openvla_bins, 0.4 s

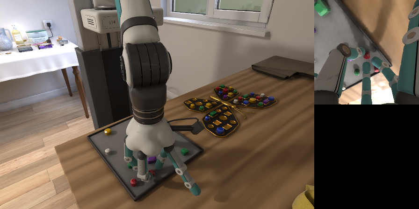R -13 150 440, 2 86 51, -81 32 -50, 22, tips 0 -19 147, 107 -35 134, 11 15 146, -11 15 146, -112 -37 129. Camera 385, -2 -86 -52

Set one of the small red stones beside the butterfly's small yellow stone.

128 132 131 128 128 128 34 128 129 127 129 128 127 128 128 128 128 128 128 128 128 128
